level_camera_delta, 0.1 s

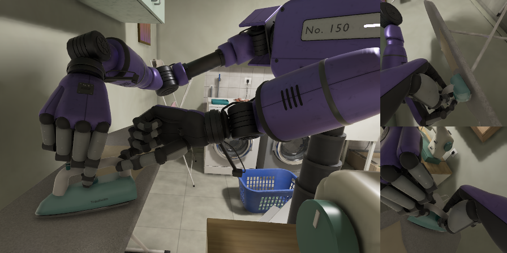R -241 271 461, -15 98 -9, 39 -3 -92, 0, tips 24 66 216, 27 105 218, 12 79 110, -18 75 98, -39 73 89. L -166 260 506, -82 33 -47, 50 1 -86, 6, tips 20 -59 217, 28 -102 218, 11 -79 109, -18 -75 98, -39 -73 89. Camera 1132, 1 29 96, 100 -4 0

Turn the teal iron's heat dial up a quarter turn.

R502505499499516500502t502494501i500500500m499499512r500497510l502497509 L497499500499501500494t498473491i505528489m499500500r500499499l501501501
